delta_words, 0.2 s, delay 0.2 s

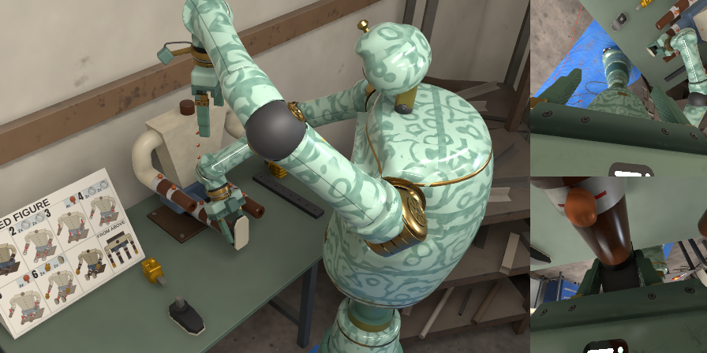R -54 1149 1205, 38 85 -37, 69 1 72, 49. L -94 612 990, 0 100 0, 17 0 99, 110. Base. Camera 1268, 1 61 79, 100 -2 0

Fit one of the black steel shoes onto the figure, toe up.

R right 0 tipaway 0 open 23 L right 0 B500500500
